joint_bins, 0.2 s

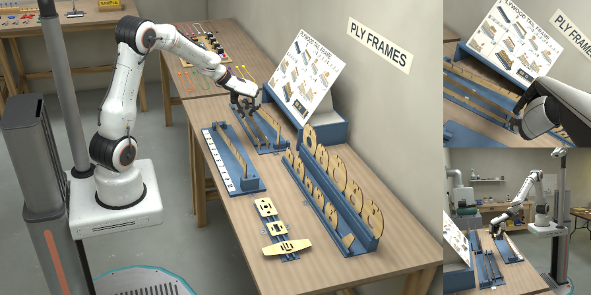R joints -41 19 107 -70 42 80, 606 335 150, 11 -3 -99, 99 -9 11, 3, tips 21 49 176, 22 84 178, 8 62 105, -14 57 94, -31 55 84. Torso joints 549. Base. Camera 101 -1164 1051, 21 80 -56, 97 -26 0

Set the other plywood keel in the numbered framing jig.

128 151 92 144 134 105 7 128 128 128 128 128 128 128 128 128 128 128 128 128 128 128 128 128 128 128
